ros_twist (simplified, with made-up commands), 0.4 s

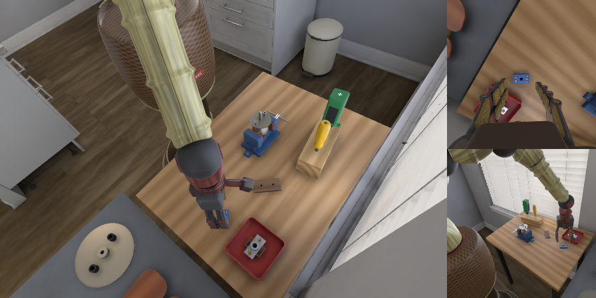R 609 -297 75, 1 0 -100, -66 75 0, 68. Camera 840 -403 737, -46 31 -83, 71 70 -13

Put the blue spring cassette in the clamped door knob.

twist: {linear: {x: -0.007, y: -0.004, z: -0.055}, angular: {x: -0.02, y: 0.01, z: -0.02}}
gripper: {position: 0.068}
